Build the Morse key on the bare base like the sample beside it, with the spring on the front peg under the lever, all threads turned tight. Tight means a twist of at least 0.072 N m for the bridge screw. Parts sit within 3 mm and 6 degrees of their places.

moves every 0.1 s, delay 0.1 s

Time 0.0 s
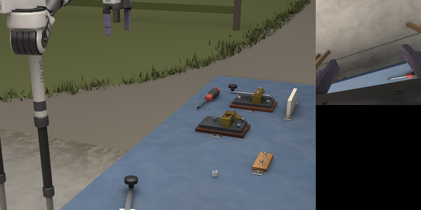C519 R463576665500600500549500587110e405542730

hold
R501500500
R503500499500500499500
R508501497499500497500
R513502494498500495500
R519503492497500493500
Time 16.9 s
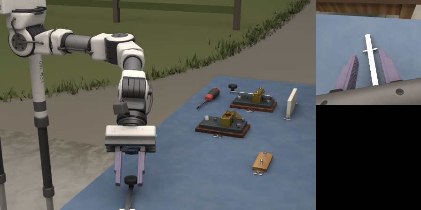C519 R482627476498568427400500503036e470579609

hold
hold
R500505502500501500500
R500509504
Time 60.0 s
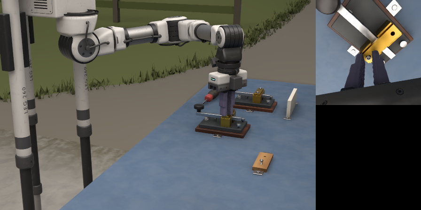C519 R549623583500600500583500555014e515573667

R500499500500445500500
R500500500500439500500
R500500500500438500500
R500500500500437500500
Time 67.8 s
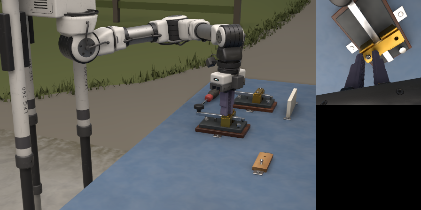C519 R550623583500600500564500576015e515572666

R500500500500442500500e500499500
R500500500500442500500
R500500500500443500500
R500500500500443500500
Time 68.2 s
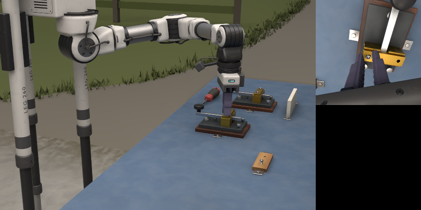C519 R550623583500600500488500599015e515571666

R500500500500442500500
R500500500500442500500
R500500500500443500500
R500500500500443499500
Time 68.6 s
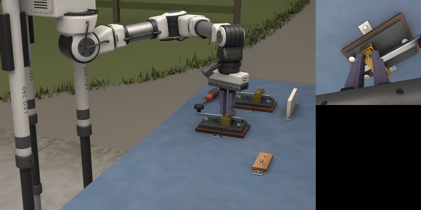C519 R550623583500600500420499560015e515568666

R500500500500442499500
R500500500499442500500
R500500500499442500500
R500500500500443500500
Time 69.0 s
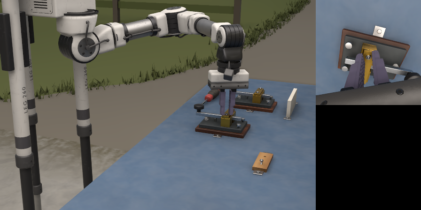C519 R550623583500600500402500482015e514565666

R500500500500443500500
R500500500500442500500
R500500500500442500500
R500500500500442500500e499494499
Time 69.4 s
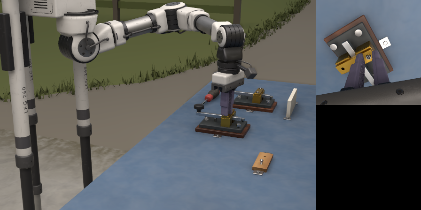C519 R549623583500600500446500416015e514561666

R500500500500443499500
R500500500500443499500
R500500500500455500500
R500500500500476500500
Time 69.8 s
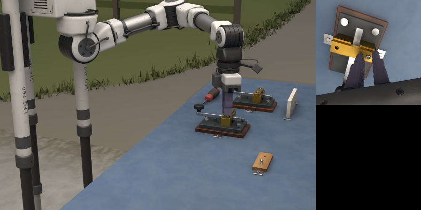C519 R549623583500600500522500402015e513558666

R500500500500493500500
hold
hold
R500500500500500500486
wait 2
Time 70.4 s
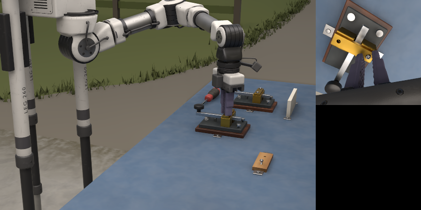C519 R549623583500600500534500406015e513556665

hold
hold
hold
R500500500500513500500
R500500500500536500500
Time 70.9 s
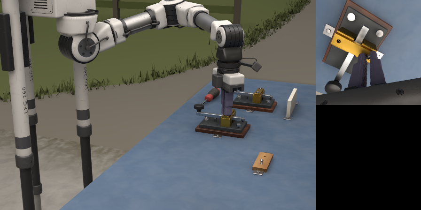C519 R549623583500600500534500406007e513556665

R500501500500554500500
R500501500500561501500
R500501500500561501500
R500501500500561500500
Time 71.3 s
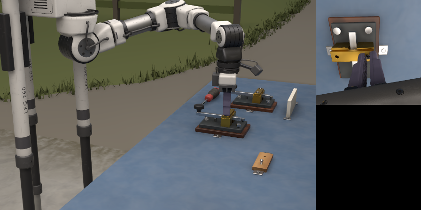C519 R549623583500600500470500405007e513560666

R500501500500561500500
R500501500500562500500
R500501500500562500500e502512500
R500501500500561500500
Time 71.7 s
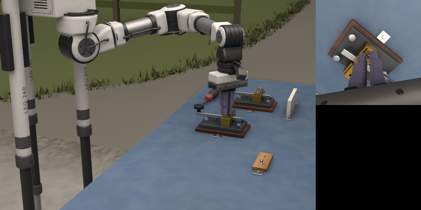C519 R549623583500600500408500461007e514563666

R500501500500561501500
R500501500500561501500
R500501500500562500500
R500501500500562500500
